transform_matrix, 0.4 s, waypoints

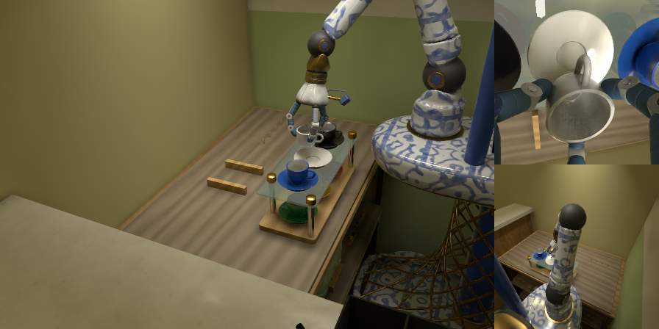R 375 237 228, 5 27 -96, 42 87 26, 51, tips 0 -34 146, 29 17 146, -30 17 146. Base. Camera -32 1288 839, 43 -73 -53, -88 -46 -7
matrix: -0.905 0.422 0.053 0.375 0.420 0.868 0.266 0.237 0.067 0.263 -0.962 0.228; gripper: 0.051; thumb: 0.000 -0.034 0.146; index: 0.029 0.017 0.146; middle: -0.030 0.017 0.146
base: 0.000 0.000 0.000

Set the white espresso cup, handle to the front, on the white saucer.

matrix: -0.919 0.392 0.039 0.352 0.387 0.880 0.275 0.248 0.073 0.268 -0.961 0.227; gripper: 0.037; thumb: 0.000 -0.023 0.143; index: 0.016 0.008 0.141; middle: -0.015 0.009 0.141
